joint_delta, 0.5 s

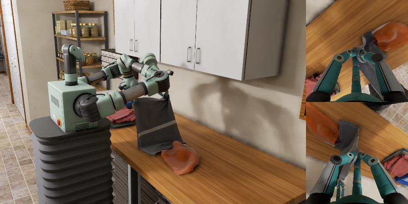R joints 106 14 -72 117 -130 139 147, 382 -27 301, 21 -5 -98, 8 100 -4, 0, tips 0 -10 148, 3 4 149, -7 5 148. L joints 102 11 -77 79 -131 106 -61, 606 -32 307, 37 -20 -91, -14 -98 16, 0, tips 0 9 148, 7 -4 149, -3 -6 147. Torso joints 481. Base. Camera -417 -1452 765, 53 80 -28, 84 -55 1

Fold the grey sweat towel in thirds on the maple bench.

R445425476449457456537532t500525484i470481473m529482476 L465568480539508483481531t500474484i469518475m526520477 B500500500
